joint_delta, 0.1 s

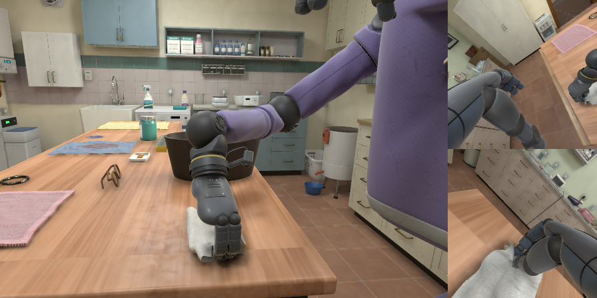R joints 42 34 -46 84 77 -67 -52, 488 -180 16, 1 0 -100, 20 98 0, 0, tips 16 30 106, 26 41 107, 7 41 107. L joints 114 6 -85 104 75 -97 97, 410 -49 355, 0 0 -100, -100 0 0, 83, tips 17 11 104, 26 -92 107, 7 -92 107. Torso joints 427. Camera 647 181 274, -39 -89 -23, -92 40 2

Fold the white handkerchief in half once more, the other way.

R499501500501501499500500t504532484i500480486m500488493
